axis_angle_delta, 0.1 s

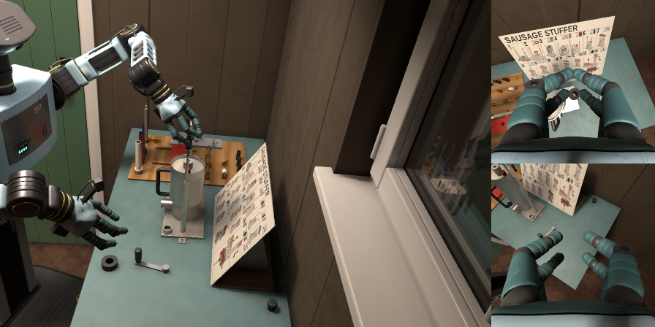R 534 -291 1147, 46 54 -71, 76 -64 0, 28, tips 19 -22 131, 19 22 131, -19 22 131, -19 -23 131. L 568 119 1169, 69 2 -73, 5 -100 1, 0, tips 19 7 130, 19 -7 130, -19 -13 131, -19 17 131. Base. Camera 918 -950 1870, -14 81 -57, 96 26 13

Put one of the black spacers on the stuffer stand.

right position: 0.0 0.0 0.0; rotation: -0.58 -0.81 -0.03 0.1; gripper: 2.9; index: 0.0 0.0 0.0; middle: 0.0 0.1 0.0; ring: 0.0 0.0 0.0
left position: 0.0 0.0 -0.4; rotation: -0.49 -0.87 0.00 0.4; thumb: 0.0 -0.2 -0.1; index: 0.0 0.3 -0.2; middle: 0.0 0.5 -0.2; ring: 0.0 -0.5 -0.2
base: 0.0 0.0 0.0
